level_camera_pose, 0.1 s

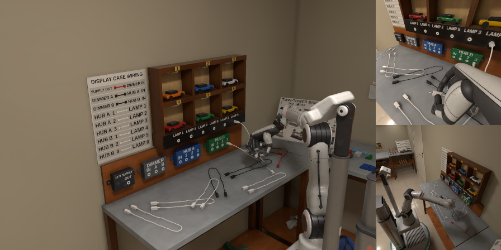R 341 720 1621, -23 86 -46, -81 9 57, 0, tips 24 52 154, 26 81 157, 9 64 89, -15 61 80, -31 60 72. Base. Camera 835, -1 31 95, 100 4 0
R585680655477586454419509557000t500500500i500500500m500500500r500500500l500500500 B500500500

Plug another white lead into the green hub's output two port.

R584679656477587455432519571000t502515492i503484491r500501500l501500500
